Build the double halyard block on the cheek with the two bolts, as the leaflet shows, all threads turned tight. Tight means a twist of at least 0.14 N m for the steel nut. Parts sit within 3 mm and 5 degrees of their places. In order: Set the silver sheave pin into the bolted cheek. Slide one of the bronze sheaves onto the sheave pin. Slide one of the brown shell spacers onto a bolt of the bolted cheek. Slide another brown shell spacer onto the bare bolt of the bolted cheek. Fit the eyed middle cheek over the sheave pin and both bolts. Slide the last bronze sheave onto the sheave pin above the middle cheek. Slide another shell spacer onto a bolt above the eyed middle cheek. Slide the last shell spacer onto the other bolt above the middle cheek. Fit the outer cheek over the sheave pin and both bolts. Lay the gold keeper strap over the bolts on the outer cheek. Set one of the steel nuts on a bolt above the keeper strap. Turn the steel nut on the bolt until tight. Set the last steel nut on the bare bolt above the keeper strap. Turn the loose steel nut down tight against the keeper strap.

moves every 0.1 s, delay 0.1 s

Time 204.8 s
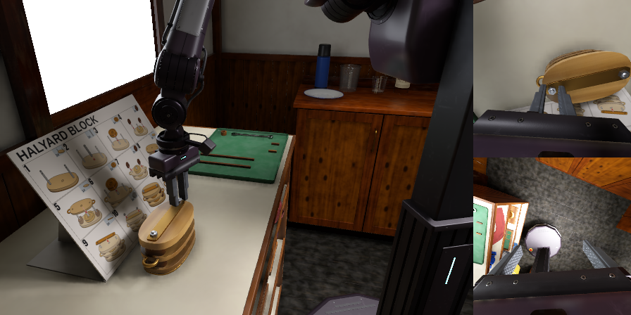C525 R643538565500600500598500518110e705456525 L469609415500600501462501407021e493476450

L501499499499445500500
L501499500500446500500
L501499499500445500500
L501499499500445500500
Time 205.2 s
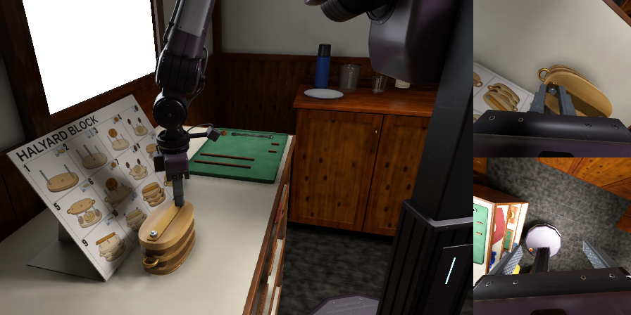C525 R643538565500600500598500518110e705456524 L469609415500600500544500410021e494474445

L502500499500445500500
L502500499500445500500
L501499499500446500500
L501499499500446500500
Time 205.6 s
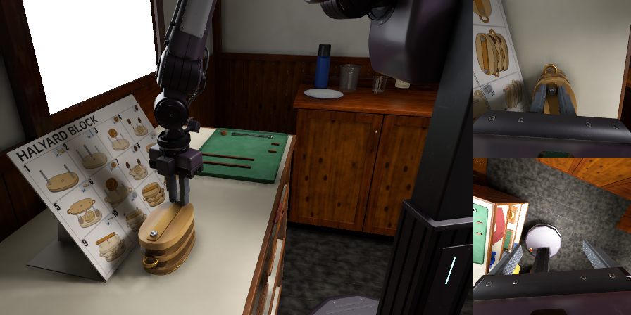C525 R643538565500600500598500518110e705456524 L469609415500600500593500463021e495472441

L501499499500445500500
L501499499500445499500
L501499500500445499500
L501499500500445500500
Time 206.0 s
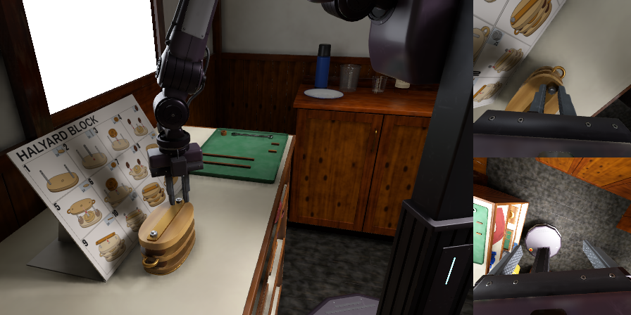C525 R643538565500600500598500518110e705456524 L469609415500600500585499553021e497470434

L501499499500447500479
L501499499500458500500
L501499499500470500500
L501499499500483500500
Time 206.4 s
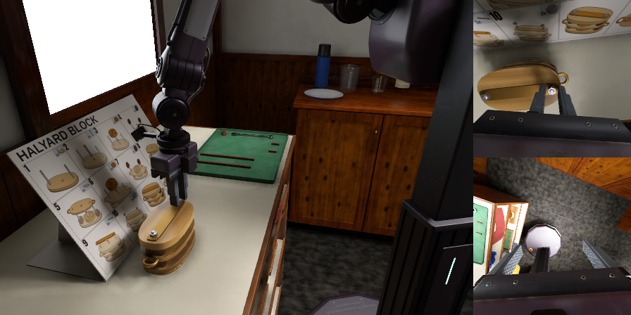C525 R643538565500600500598500518110e705456524 L469609415500600500535500594013e500470428

hold
hold
hold
hold
L501499499500524500500
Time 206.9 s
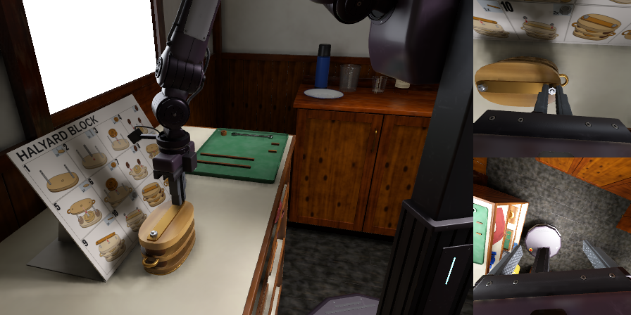C525 R643538565500600500598500518110e704456524 L469609415500600500530499595012e500470428

L501499499500547501500e493502517
L501499499500554501500
L501500500500554500500
L501500500500554500500
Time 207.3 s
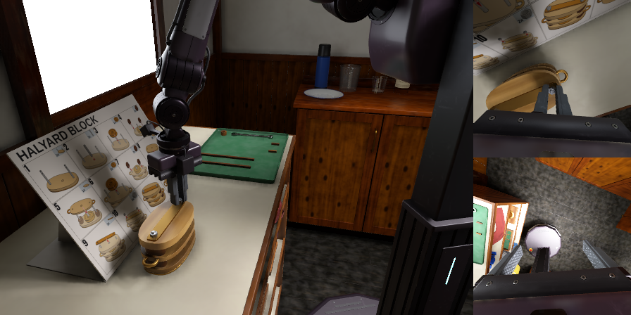C525 R643538565500600500598500518110e704456525 L469609415500600500583500556012e497471435

L501500499500555500500
L501500499500555501500
L501500499500555501500
L501500499500555500500
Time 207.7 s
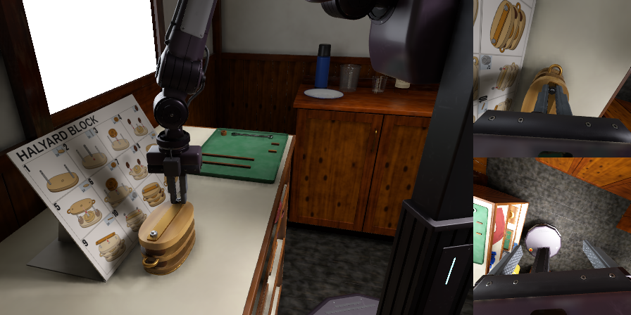C525 R643538565500600500598500518110e705456524 L469609415500600500597500476012e495472441

L501500499500555500500
L502500499501555500500
L502500499501555500500
L502500499500554501500
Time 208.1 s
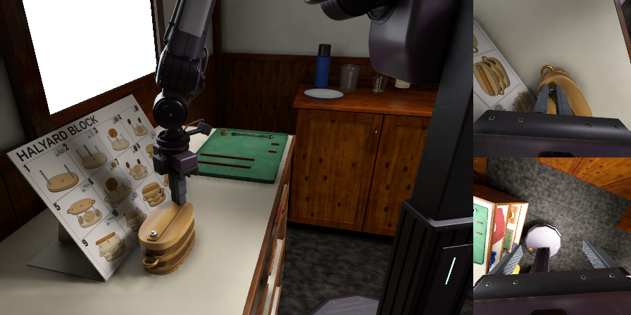C525 R643538565500600500598500518110e705456524 L469609415500600500547500412012e494474446

L502500499500554501500
L502500499500555500500
L502500499500555500500
L502500499501555500500
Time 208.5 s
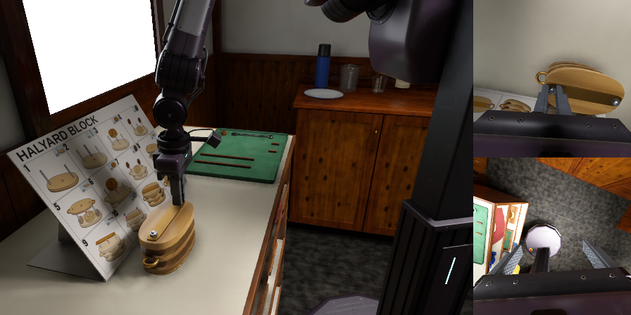C525 R643538565500600500598500518110e705456524 L469609415500600500466500406012e493476450

L502500499501555500500
L501500499500554500500
L501500499500554500500
L501500499500555500500
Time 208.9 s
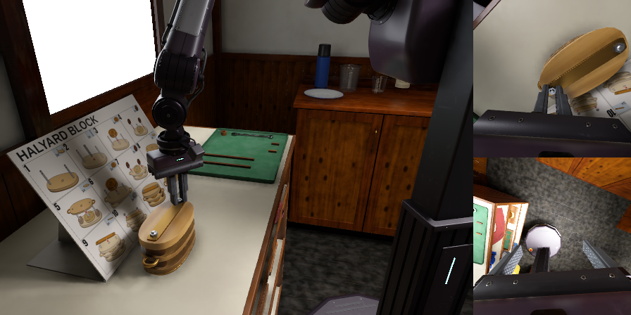C525 R643538565500600500598500518110e705456524 L469609415500600500408500462012e492479454

L501500499500555500500
L501500499500555500500
L501500499500553501510
L501500499500543501509
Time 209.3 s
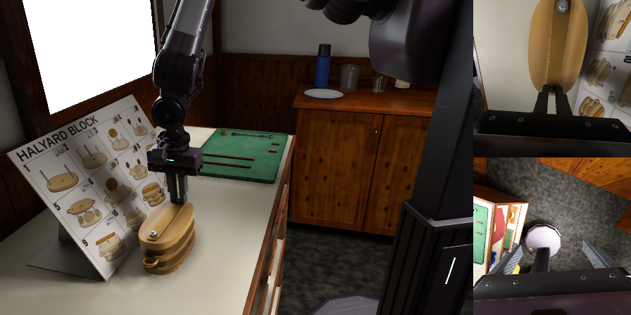C525 R643538565500600500598500518110e705456524 L469609415500600500410500543012e491481457

L501500499500531500500
L501500499500516500500
L501499499500505500500
hold
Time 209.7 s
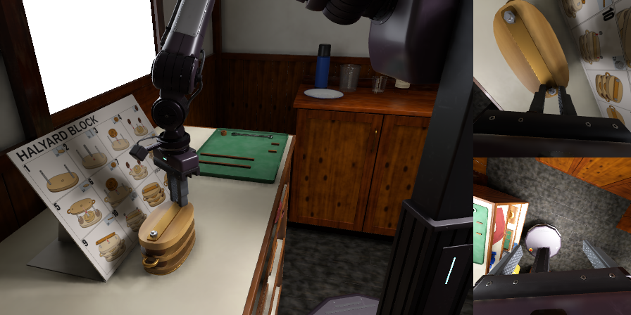C525 R643538565500600500598500518110e705456524 L469609415500600500433500574021e491482458

hold
L501499499
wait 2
L501499499500477500500
L501499499500453500500
L502499499500445500500e501496495
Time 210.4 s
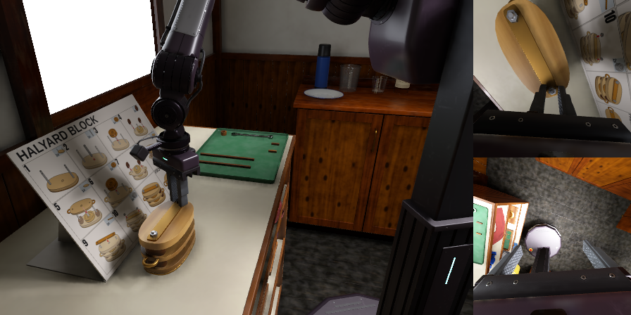C525 R643538565500600500598500518110e705456524 L469609415500600500423500564021e491482458

L502499499500445500500
L501499499500446500500
L501499500500446500500
L501500500500445500500
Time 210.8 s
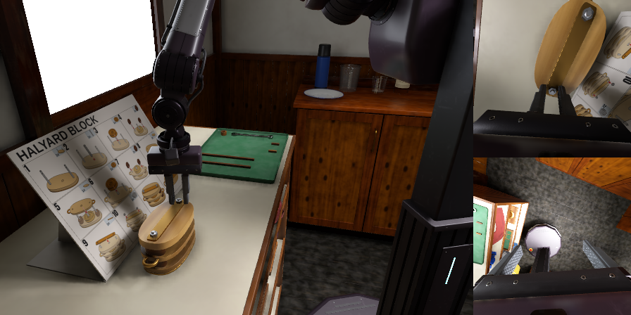C525 R643538565500600500598500518110e705456524 L469609415500600500403500476021e492479454

L501499499500445500500
L501499499500445500500
L501499499500445500500
L501499499500445500500
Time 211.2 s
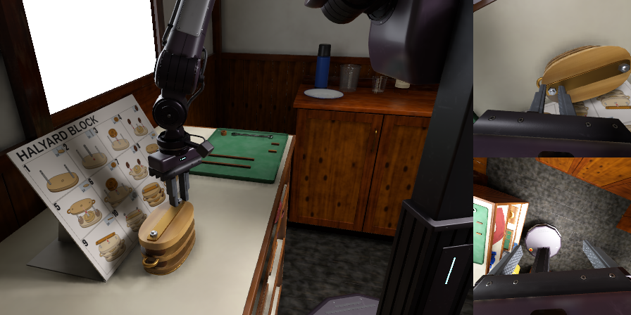C525 R643538565500600500598500518110e705456524 L469609415500600500453500412021e493476450

L501499499500446500500
L501499500500446500500
L501499499500445500500
L501499499500445500500
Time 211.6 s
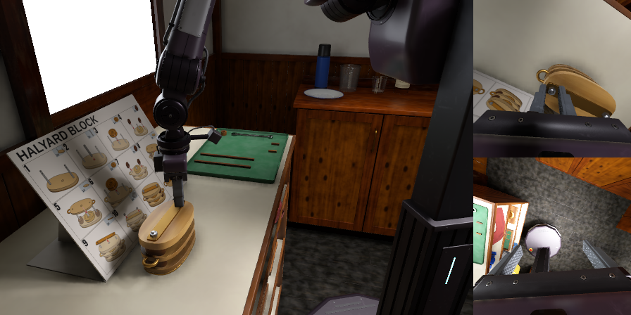C525 R643538565500600500598500518110e705456524 L469609415500600500534501406021e494474445

L501500499500445499500
L501500500500446499500
L501499499500446500500
L501499499500445500500
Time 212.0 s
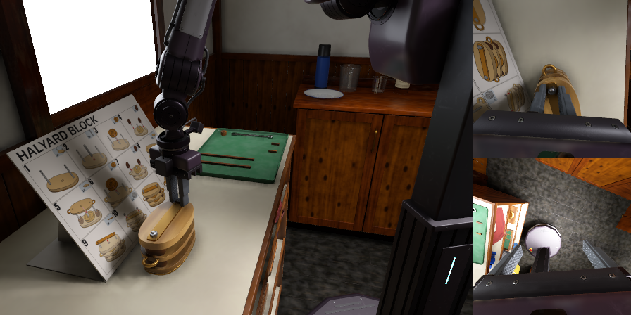C525 R643538565500600500598500518110e705456524 L469609415500600501593500462021e495472440

L501499499500445500500e503497491
L501499499500446500500
L501499499500446499500
L501499500500445499500
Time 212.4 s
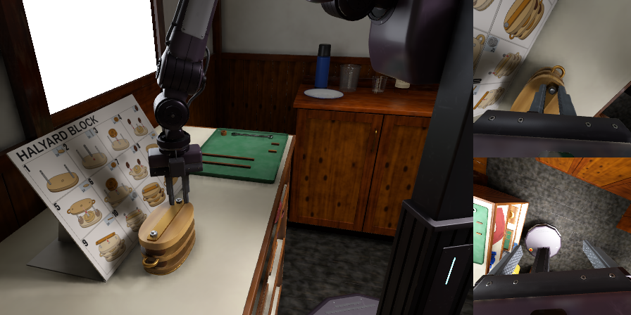C525 R643538565500600500598500518110e705456524 L469609415500600501594500534021e497471436

L501499499500447500479
L502499500500457500500
L502499499500469500500
L501499499500484500500
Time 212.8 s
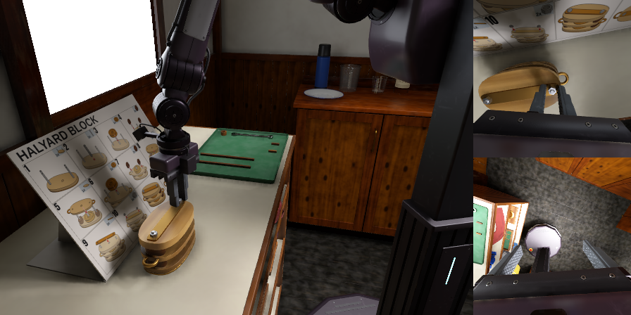C525 R643538565500600500598500518110e705456524 L469609415500600501539499592018e499470429

L501499500500495500500
hold
hold
hold
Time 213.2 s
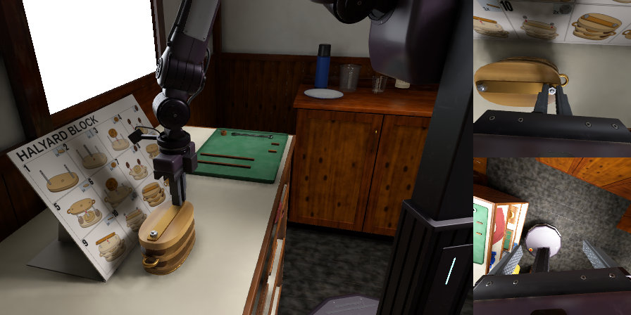C525 R643538565500600500598500518110e704456524 L469609415500600500530500595012e499470429

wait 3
L500499500
hold
hold
L500499500500522500500
L500499500500544500500
L500499500500552500500
L500499500501552501500
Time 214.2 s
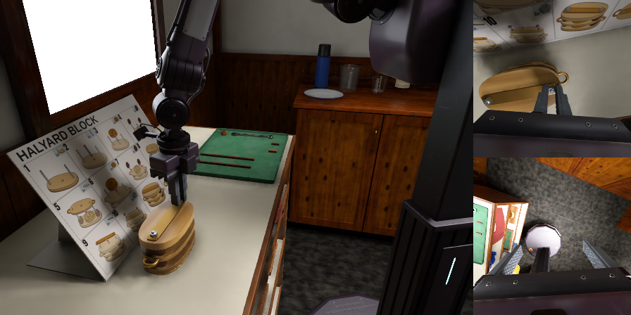C525 R643538565500600500598500518110e704456525 L469609415501600500567500574012e498470433

L501499500501553501500
L501499500500552501500
L501499500500552500500
L501499500501552500500
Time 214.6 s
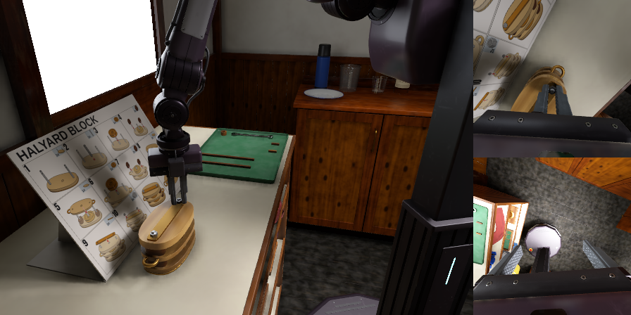C525 R643538565500600500598500518110e704456525 L469609415500600500599500513012e496471437

L501499500501552500500
L501499500500552501500
L501499500500552501500
L502499500501552500500
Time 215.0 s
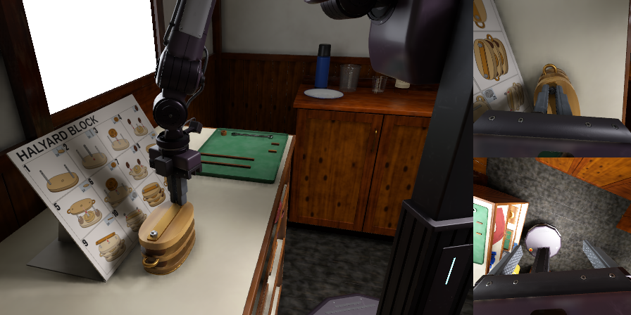C525 R643538565500600500598500518110e705456524 L469609415500600500572500431012e494473444

L502499500501552500500
L502499500501552500500
L502499500500552500500
L502500500500552500500
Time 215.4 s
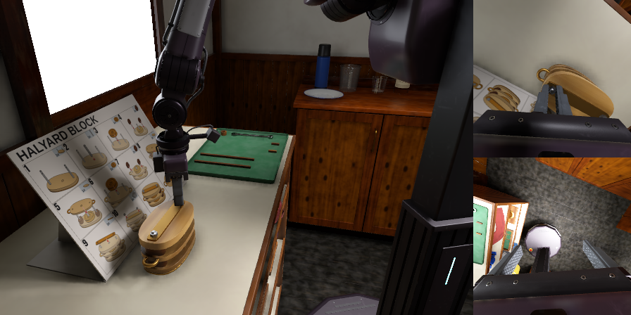C525 R643538565500600500598500518110e705456524 L469609415500600500511500401012e493475447

L502500500501552500500
L502500499501552500500
L502500499501552500500
L502500499501552500500
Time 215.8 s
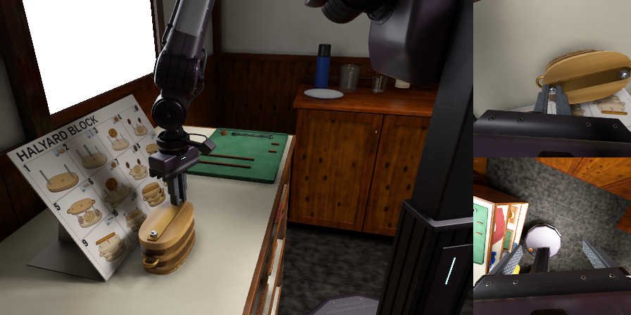C525 R643538565500600500598500518110e705456524 L469609415500600500429500429012e492478452

L502500499500552500500
L501500499500550500500
L501500499501542500500
L501500499501532500500
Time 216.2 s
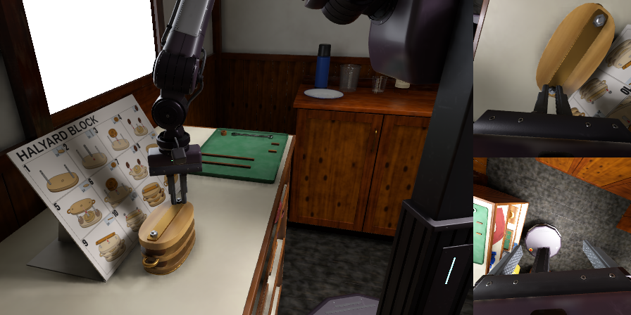C525 R643538565500600500598500518110e705456524 L469609415500600500400500498012e491480455

L501499499500528501500
L501499499500528501500
L501499499500528500500e499505507
L501499499500528500500
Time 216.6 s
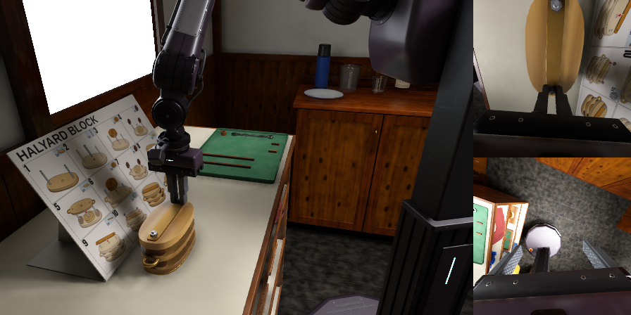C525 R643538565500600500598500518110e705456524 L469609415500600500406500535012e491481456

L501499499500528500500
L501499499500527500500
L501499499500517500500
L501499499500507501500
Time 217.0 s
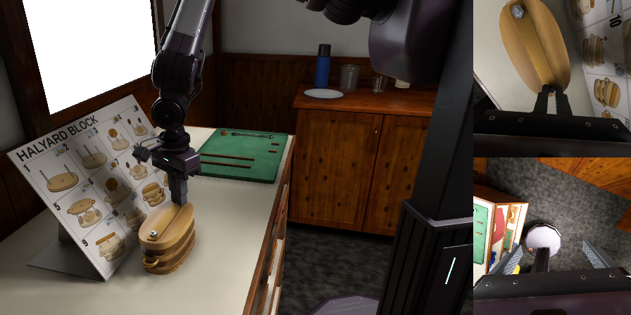C525 R643538565500600500598500518110e705456524 L469609415501600500430500571013e491483459

hold
hold
L501499499500501500510
L501499499500501500509
hold
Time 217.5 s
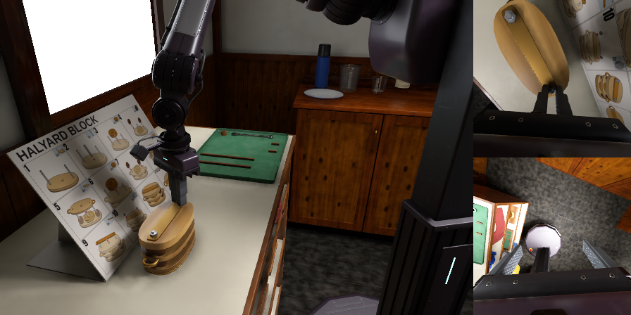C525 R643538565500600500598500518110e705456524 L469609415500600500431500573013e491483459

hold
L501498499
L501490499
L502479499500499500538
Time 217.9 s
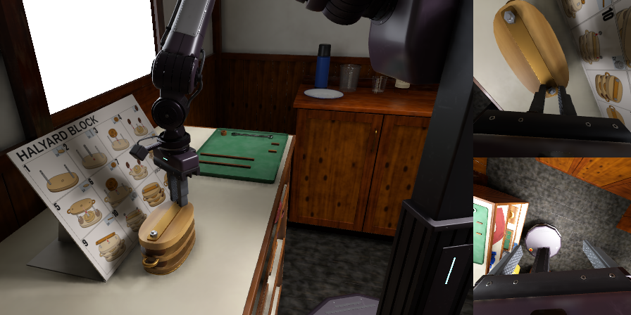C525 R643538565500600500598500518110e705456524 L469609415500600500432500573022e491483459

L506468498500495500500
L510462497501490500500
L515465496501486500500
L518472495500484500500
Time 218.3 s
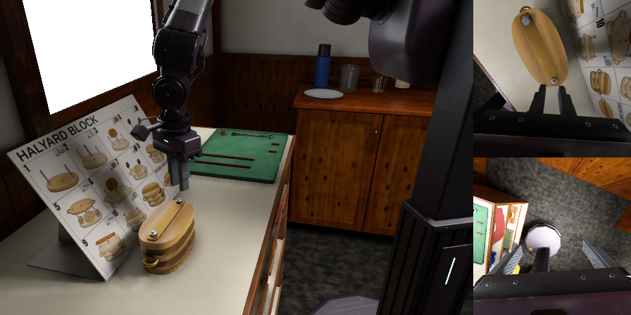C525 R643538565500600500598500518110e705456524 L471594414500600500425499566033e495474465

L518476495500482499500
L518477495500482499500
L518477495500482500500
L519476495500482500500
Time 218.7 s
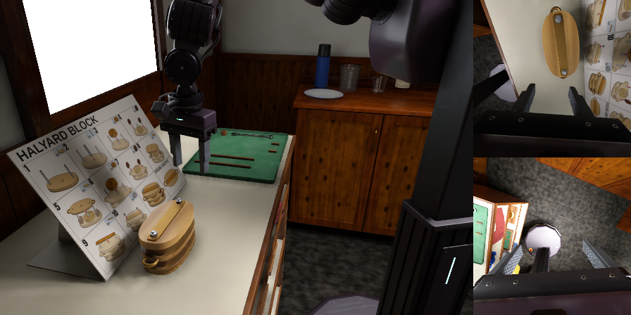C525 R643538565500600500598500518110e704456524 L479584413500600500410500543060e498468469

L519476494500482500500e507490508
L517478495501483500500
L514483496501487500500
L510488497500491500500
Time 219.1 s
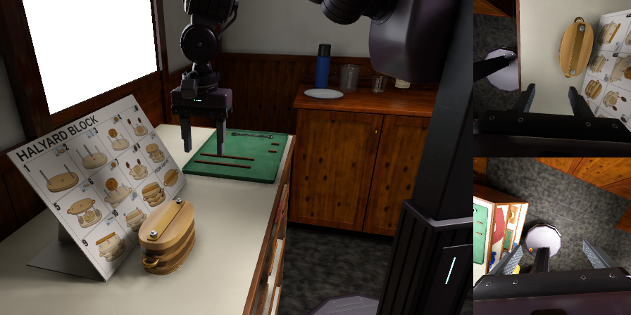C525 R643538565500600500598500518110e705456525 L486574411500600500402500518060e501463471

L505493498
hold
hold
hold
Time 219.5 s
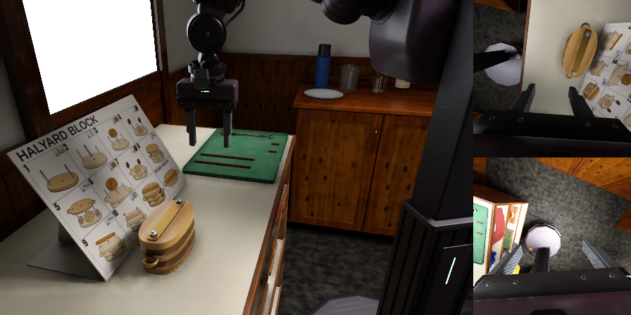C525 R643538565500600500598500518110e704456525 L488572410500600500401500512060e502463472

L502500499
L502500498
L503500498
L502500498
hold
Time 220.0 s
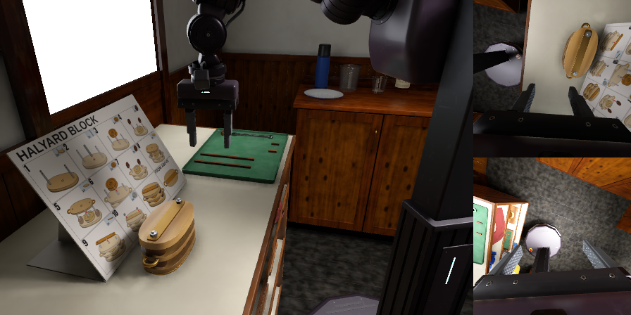C525 R643538565500600500598500518110e705456525 L488572410500600500401500513060e501463471

hold
hold
hold
hold
